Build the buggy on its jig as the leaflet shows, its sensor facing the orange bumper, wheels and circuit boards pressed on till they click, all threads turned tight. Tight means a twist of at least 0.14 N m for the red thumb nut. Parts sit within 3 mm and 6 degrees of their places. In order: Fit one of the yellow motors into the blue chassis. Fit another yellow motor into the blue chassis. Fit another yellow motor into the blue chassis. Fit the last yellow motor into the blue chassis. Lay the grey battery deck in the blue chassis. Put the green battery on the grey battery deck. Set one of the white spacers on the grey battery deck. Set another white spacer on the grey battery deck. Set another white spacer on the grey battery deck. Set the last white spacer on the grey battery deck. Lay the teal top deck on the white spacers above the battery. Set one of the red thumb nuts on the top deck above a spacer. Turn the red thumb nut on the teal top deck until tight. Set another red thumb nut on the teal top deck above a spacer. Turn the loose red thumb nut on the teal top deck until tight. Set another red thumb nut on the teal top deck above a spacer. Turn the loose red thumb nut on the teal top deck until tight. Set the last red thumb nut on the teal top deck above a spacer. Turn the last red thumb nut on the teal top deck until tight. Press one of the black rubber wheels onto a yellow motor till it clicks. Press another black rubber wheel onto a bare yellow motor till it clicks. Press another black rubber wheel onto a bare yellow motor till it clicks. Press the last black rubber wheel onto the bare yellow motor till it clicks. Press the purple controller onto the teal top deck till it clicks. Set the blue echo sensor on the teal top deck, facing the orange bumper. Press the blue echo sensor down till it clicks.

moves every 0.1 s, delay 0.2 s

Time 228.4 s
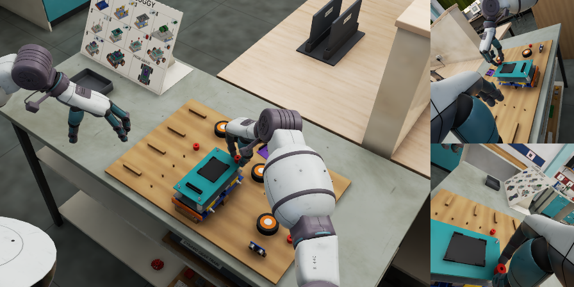C547 R510760477496600505446494584010t522537653i524577655m509556587e543726344 L418737474500600500401500487113t521509653i534376655m509375655e284718466

Rt486509500i513492500
Rt493509499i507492499
Rt502509499i500491498
Rt508510499i495490498
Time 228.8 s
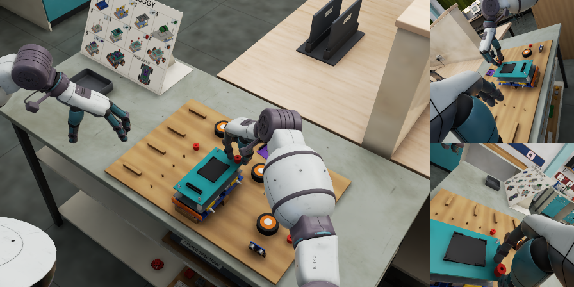C547 R510760477496600505447494584004t508540653i537573655m509556587e543726344 L418737474500600500401500487113t521509653i534376655m509375655e284718466

Rt509510499i494490497
Rt509506500i495494498
Rt510505500
Rt511505499i496494498
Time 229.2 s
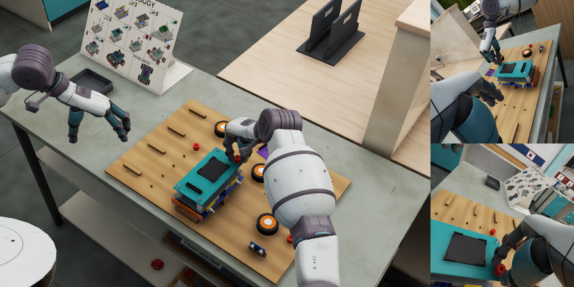C547 R510760477496600505447494584000t508546653i536567655m509556587e543726344 L418737474500600500401500487113t521509653i534376655m509375655e284718466

Rt511506498i495494497
Rt511507497i494494496
Rt512508497i494493496
Rt511509497i495492497
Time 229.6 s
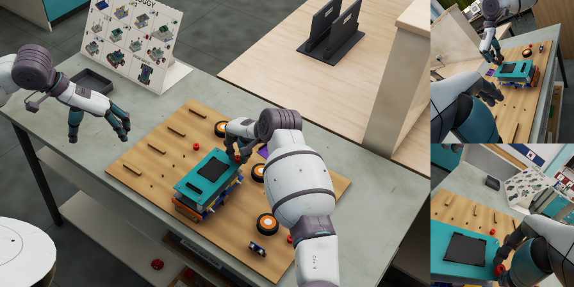C547 R510760477496600505446494584000t512543653i533570656m509556587e543726344 L418737474500600500401500487113t521509653i534376655m509375655e284718466

Rt510510497
hold
Rt503498500i499502500
Rt502495500i499505500
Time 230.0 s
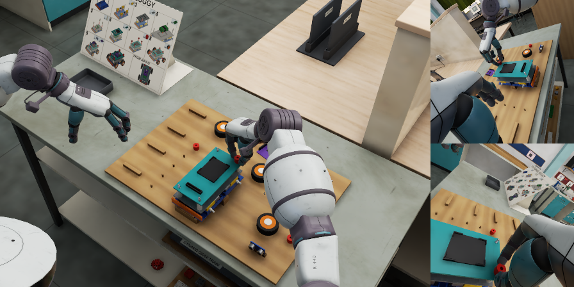C547 R510760477496600505447494584004t519540653i525573655m509556587e543726344 L418737474500600500401500487113t521509653i534376655m509375655e284718466

Rt500495500i500504500
Rt494498500i506502500
Rt488503500i512497500
Rt485508500i514493500
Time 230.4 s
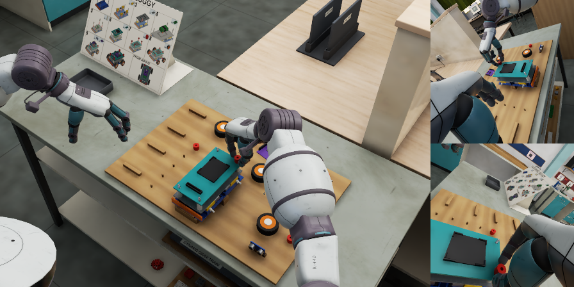C547 R510760477496600505446494584011t521536653i524578655m509556587e543726344 L418737474500600500401500487113t521509653i534376655m509375655e284718466

Rt489509499i509492499
Rt498510499i502491498
Rt506510499i496490498
Rt509510499i494489497
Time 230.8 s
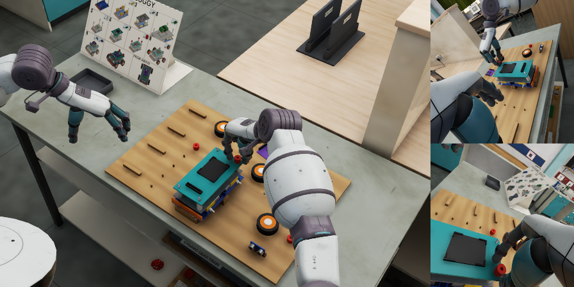C547 R510760477496600505447494584000t506543653i539570655m509556587e543726344 L418737474500600500401500487113t521509653i534376655m509375655e284718466

Rt509506500i495494499
Rt509505500
Rt510505499i496495497
Rt511505499i495495497
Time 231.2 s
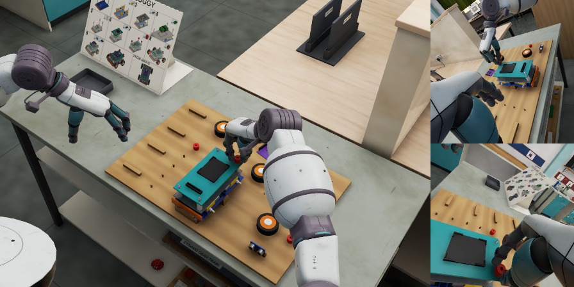C547 R510760477496600505447494584000t508546653i535567655m509556587e543726344 L418737474500600500401500487113t521509653i534376655m509375655e284718466

Rt512506498i495494497
Rt513507498i495493497
Rt513508497i495492497
Rt513509497
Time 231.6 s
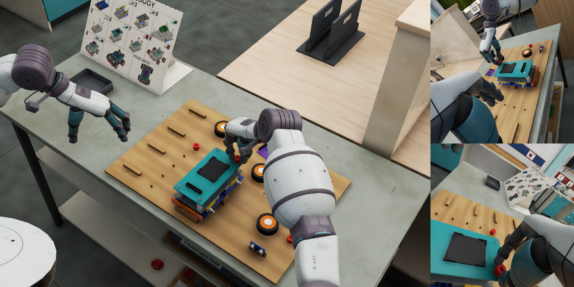C547 R510760477496600505446494584001t512542653i530571655m509556587e543726344 L418737474500600500401500487113t521509653i534376655m509375655e284718466

Ri498490497
Rt504499500i498501500
Rt502496500i499504500
Rt500496499i499504499
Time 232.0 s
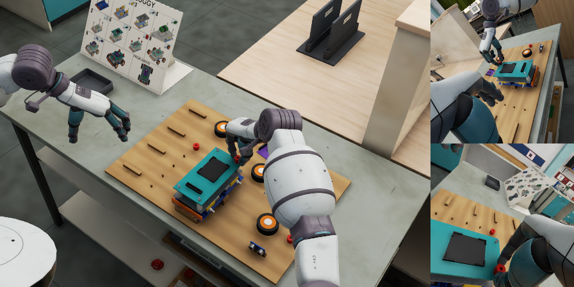C547 R510760477496600505447494584005t521540653i525573655m509556587e543726344 L418737474500600500401500487113t521509653i534376655m509375655e284718466

Rt496498499i503503499
Rt489501500i509499500
Rt485506500i514495500
Rt487508500i513492500
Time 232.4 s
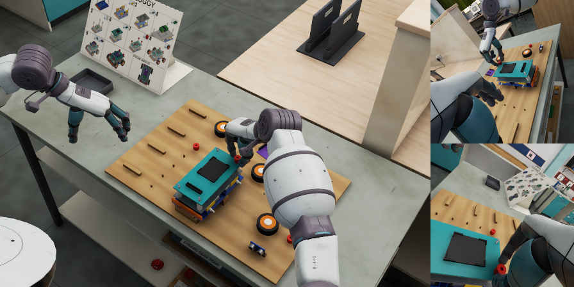C547 R510760477496600505447494584010t521536653i524577655m509556587e543726344 L418737474500600500401500487113t521509653i534376655m509375655e284718466

Rt495509500i506492499
Rt503510500i498491499
Rt509511499i494489497
Rt510506500i495492498
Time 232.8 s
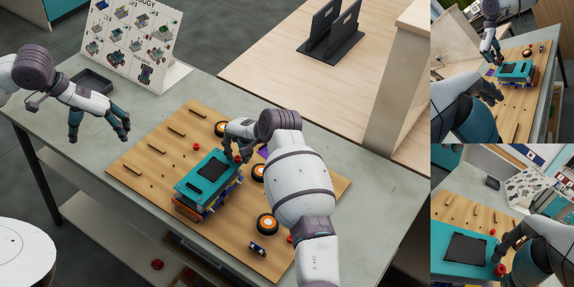C547 R510760477496600505447494584000t506543653i539570655m509556587e543726344 L418737474500600500401500487113t521509653i534376655m509375655e284718466

Ri496494498
Rt509504499i495495498
Rt510505498
Rt511506498i495494497
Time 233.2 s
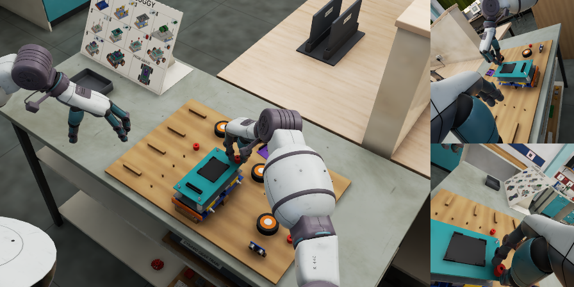C547 R510760477496600505447494584000t510546653i536567655m509556587e543726344 L418737474500600500401500487113t521509653i534376655m509375655e284718466

Rt512507497i495494496
Rt512508497i494493496
Rt512509497i495492497
hold
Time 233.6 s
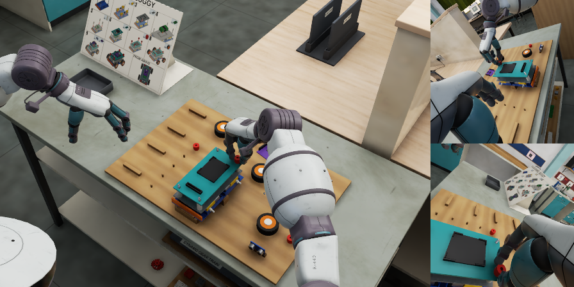C547 R510760477496600505446494584001t513542653i531571655m509556587e543726344 L418737474500600500401500487113t521509653i534376655m509375655e284718466

Rt505500500i498501500
Rt504497500i499503500
Rt503496500i499504500
Rt499497500i501503500
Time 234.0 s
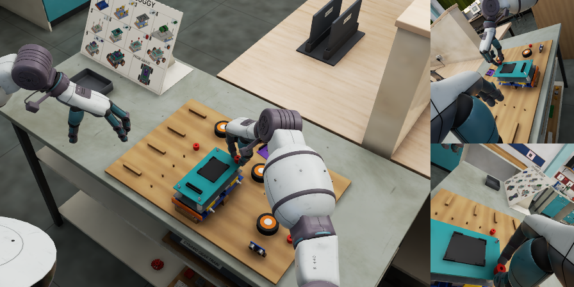C547 R510760477496600505447494584006t520539653i524574655m509556587e543726344 L418737474500600500401500487113t521509653i534376655m509375655e284718466

Rt491500500i507500500
Rt486504500i513496500
Rt485508499i514492499
Rt491509499i508492499
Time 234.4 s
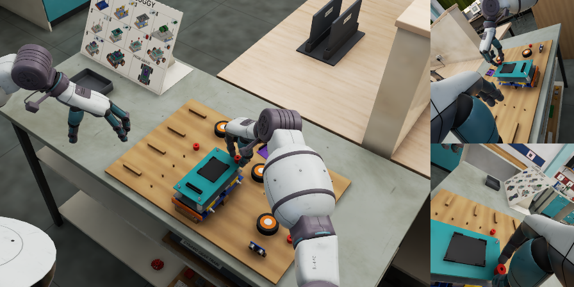C547 R510760477496600505447494584011t520536653i526578655m509556587e543726344 L418737474500600500401500487113t521509653i534376655m509375655e284718466

Rt500509500i501491499
Rt507510500i495490498
Rt510510499i494490497
Rt509506500i495494498
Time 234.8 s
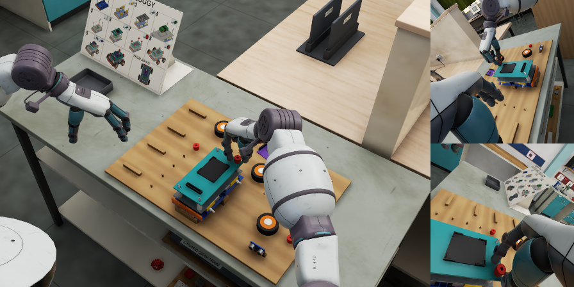C547 R510760477496600505447494584000t506545653i539569655m509556587e543726344 L418737474500600500401500487113t521509653i534376655m509375655e284718466

Rt510505499
Rt510505499i495494497
Rt511505498i495494497
R500501500t512506498i494494497
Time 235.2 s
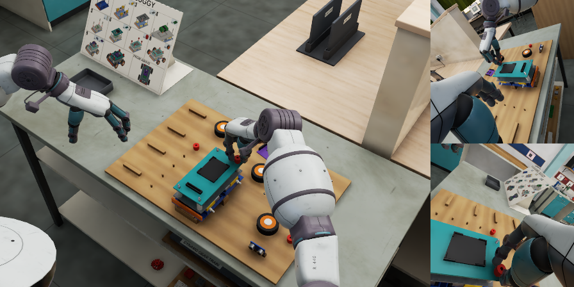C547 R510760477496600505447494584000t509546653i535568655m509556587e543726344 L418737474500600500401500487113t521509653i534376655m509375655e284718466

Rt513507497i494493496
Rt512509497i495492496
Rt510510497
Ri499490497
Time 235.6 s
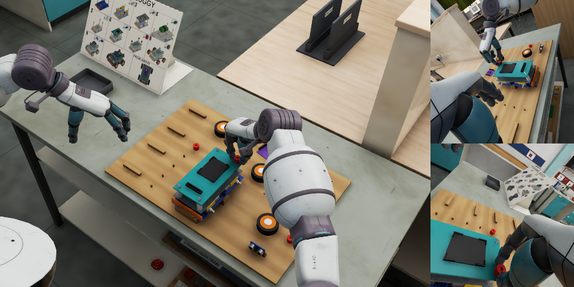C547 R510760477496600505447494584003t515541653i528572655m509556587e543726344 L418737474500600500401500487113t521509653i534376655m509375655e284718466

Rt503498500i499502500
Rt502495500i499504500
Rt501495500i500504500
Rt495498500i505502500
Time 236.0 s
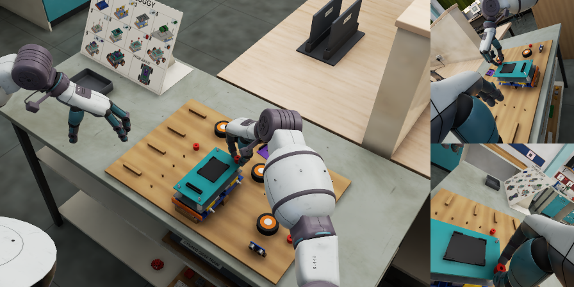C547 R510760477496600505447494584005t521540653i524574655m509556587e543726344 L418737474500600500401500487113t521509653i534376655m509375655e284718466

Rt488502500i511498500
Rt485507500i514494500
Rt488509500i510492500
Rt496509499i503492499
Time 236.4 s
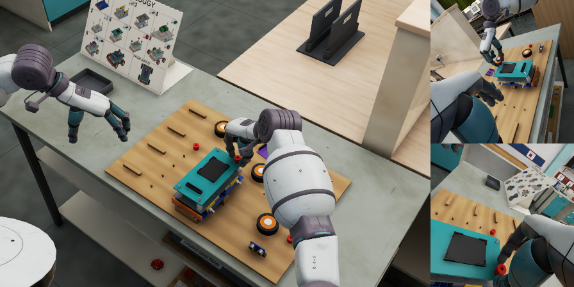C547 R510760477496600505447494584009t514537653i532576655m509556587e543726344 L418737474500600500401500487113t521509653i534376655m509375655e284718466

Rt504510499i497490498
Rt509510499i494489497
Rt510506500i496493499
Ri496494498
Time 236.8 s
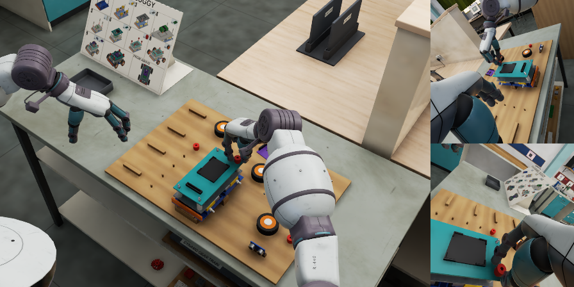C547 R510760477496600505447494584000t507546653i537567654m509556587e543726344 L418737474500600500401500487113t521509653i534376655m509375655e284718466

Rt510505499i496495497
Rt510505499i495495497
Rt512506498i495494497
Rt512507497i494493497
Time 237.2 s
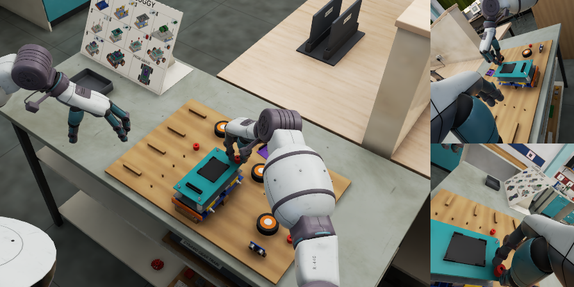C547 R510760477496600505447494584000t510545653i534568655m509556587e543726344 L418737474500600500401500487113t521509653i534376655m509375655e284718466

Rt513508497i495493497
Rt512509497i496492497
Rt511511497
Rt506500500i498501500
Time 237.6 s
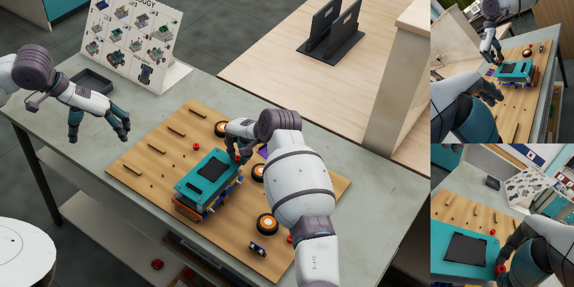C547 R510760477496600505446494584003t515541653i527572655m509556587e543726344 L418737474500600500401500487113t521509653i534376655m509375655e284718466

Rt504497500i499503500
Rt502496499i499504499
Rt497497499i502502499
Rt490500500i508500500
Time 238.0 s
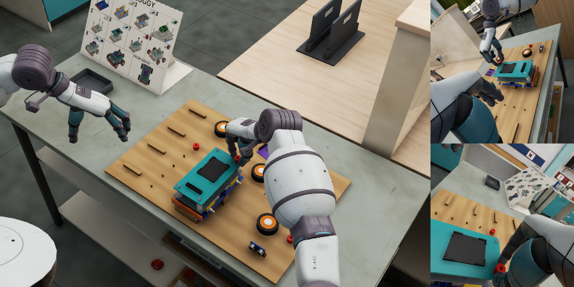C547 R510760477496600505447494584008t521538653i524576656m509556587e543726344 L418737474500600500401500487113t521509653i534376655m509375655e284718466

Rt485505500i513495500
Rt486509500i513492500
Rt493509500i507492500
Rt502510500i500491499
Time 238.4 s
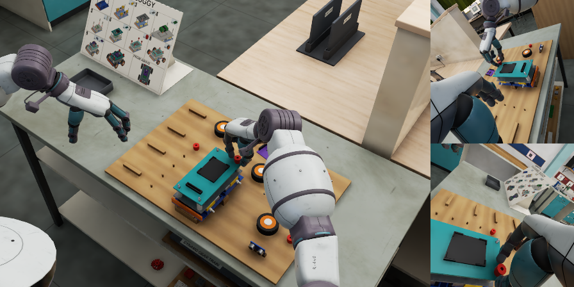C547 R510760477496600505447494584007t510538653i534575655m509556587e543726344 L418737474500600500401500487113t521509653i534376655m509375655e284718466

Rt508510499i494489497
Rt509510499i494490497
Rt509505500i495494498
Rt510505500i496494498
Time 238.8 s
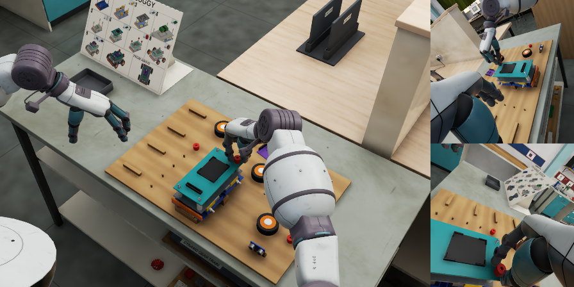C547 R510760477496600505447494584000t508547653i537566655m509556587e543726344 L418737474500600500401500487113t521509653i534376655m509375655e284718466

Rt511505498i496495497
Rt511506498i495494497
Rt511506497i494494496
Rt511507497i494493496
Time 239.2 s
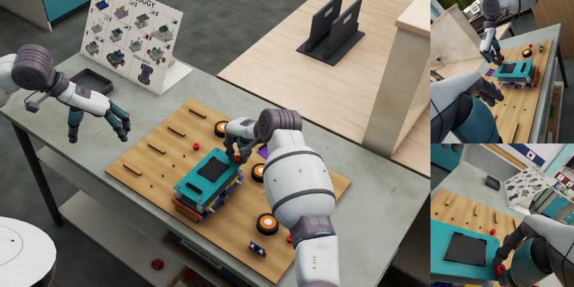C547 R510760477496600505447494584000t511544654i534569655m509556587e543726344 L418737474500600500401500487113t521509653i534376655m509375655e284718466

Rt511509497i495492497
Rt510510497
hold
Rt503498500i499502500
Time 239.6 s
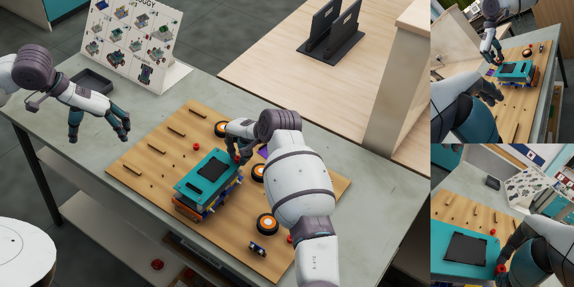C547 R510760477496600505446494584004t517540653i526573655m509556587e543726344 L418737474500600500401500487113t521509653i534376655m509375655e284718466

Rt502495500i499504500
Rt500496500i501504500
Rt494498500i506502500
Rt487503500i512497500
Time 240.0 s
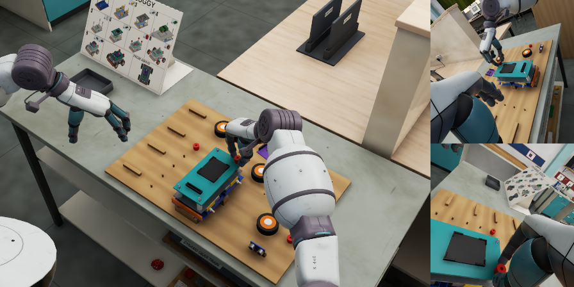C547 R510760477496600505446494584008t522538653i524576655m509556587e543726344 L418737474500600500401500487113t521509653i534376655m509375655e284718466

Rt485508500i514493500
Rt489509499i509492499
Rt498509499i502491498
Rt506510499i496490498
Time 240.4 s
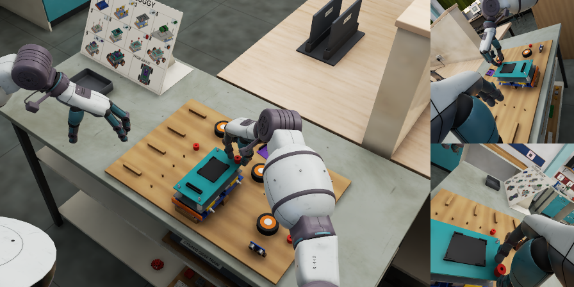C547 R510760477496600505447494584004t508540653i537573656m509556587e543726344 L418737474500600500401500487113t521509653i534376655m509375655e284718466

Rt509510499i494489497
Rt509506500i495493498
Rt509505500i496494498
Rt510505499i496494497
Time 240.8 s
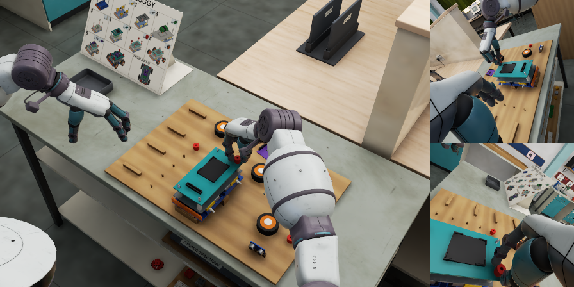C547 R510760477496600505447494584000t508546653i536567655m509556587e543726344 L418737474500600500401500487113t521509653i534376655m509375655e284718466

Rt511505498i495495497
Rt512506498i494494497
Rt513507498i494493497
Rt513508498i495492497
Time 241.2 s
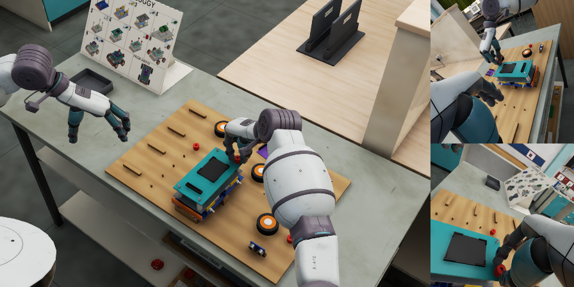C547 R510760477496600505446494584000t511543653i532570655m509556587e543726344 L418737474500600500401500487113t521509653i534376655m509375655e284718466

Rt512510497
Rt509511497
Rt503499500i498501500
Rt502496500i498504500
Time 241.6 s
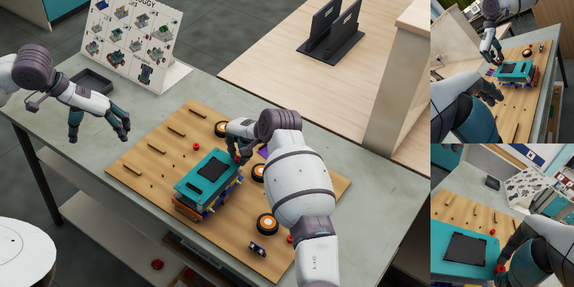C547 R510760477496600505447494584004t520540653i525573655m509556587e543726344 L418737474500600500401500487113t521509653i534376655m509375655e284718466

Rt501495499i499504499
Rt497497499i504503499
Rt489501500i509499500
Rt485506500i514495500
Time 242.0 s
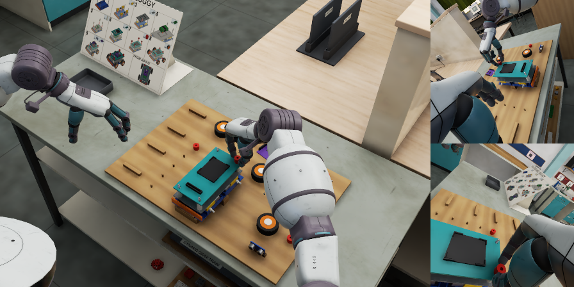C547 R510760477496600505446494584009t522537653i524576655m509556587e543726344 L418737474500600500401500487113t521509653i534376655m509375655e284718466

Rt486509500i512492500
Rt494509500i505492500
Rt503510500i498491499
Rt509511499i494489497
